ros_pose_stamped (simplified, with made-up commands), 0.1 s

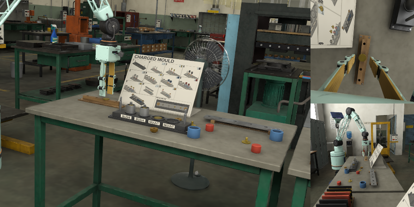R 581 -353 76, 0 0 -100, -100 0 0, 62. Base. Camera -1049 -1403 481, 88 41 -23, 44 -90 8
pose: {position: {x: 0.5808, y: -0.3527, z: 0.0759}, orientation: {x: -0.706, y: 0.708, z: -0.001, w: 0.001}}
gripper: {position: 0.0625}
base: {forward: 0.0000, left: 0.0000, turn_left: 0.000}

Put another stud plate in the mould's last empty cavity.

pose: {position: {x: 0.5809, y: -0.3527, z: 0.0719}, orientation: {x: -0.706, y: 0.708, z: -0.001, w: 0.001}}
